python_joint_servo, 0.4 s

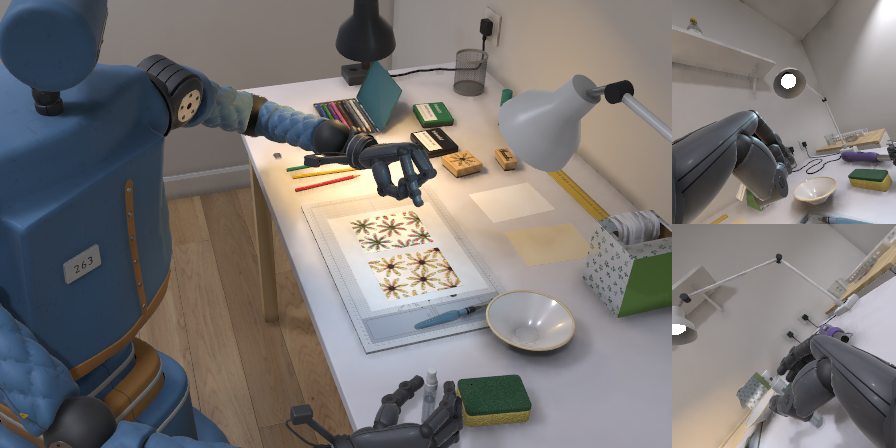R joints 49 -1 -19 57 113 -35 -15, 709 38 76, 3 100 7, 99 -4 16, 31, tips 17 24 124, 26 71 125, 6 71 125, -15 71 121. L joints -3 57 12 132 13 -21 65, 557 328 172, 75 -38 -55, -62 -11 -77, 0, tips 25 -43 81, 23 -47 124, 6 -44 75, -13 -40 67. Torso joints 206. Camera 939 -632 856, -40 71 -58, 87 48 -1
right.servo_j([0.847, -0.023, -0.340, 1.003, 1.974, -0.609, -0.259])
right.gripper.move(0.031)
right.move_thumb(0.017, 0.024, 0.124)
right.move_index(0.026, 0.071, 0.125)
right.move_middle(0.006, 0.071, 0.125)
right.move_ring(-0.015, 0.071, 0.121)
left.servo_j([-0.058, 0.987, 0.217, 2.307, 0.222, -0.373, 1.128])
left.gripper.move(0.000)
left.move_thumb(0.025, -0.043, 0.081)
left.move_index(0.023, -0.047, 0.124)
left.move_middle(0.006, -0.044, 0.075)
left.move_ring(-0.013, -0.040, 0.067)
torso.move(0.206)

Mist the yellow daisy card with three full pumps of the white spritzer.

right.servo_j([0.839, -0.010, -0.353, 1.025, 1.962, -0.597, -0.230])
right.gripper.move(0.012)
right.move_thumb(0.017, 0.033, 0.124)
right.move_index(0.024, 0.061, 0.125)
right.move_middle(0.006, 0.061, 0.125)
right.move_ring(-0.014, 0.062, 0.121)
left.move_thumb(0.025, -0.043, 0.080)
left.move_index(0.023, -0.048, 0.124)
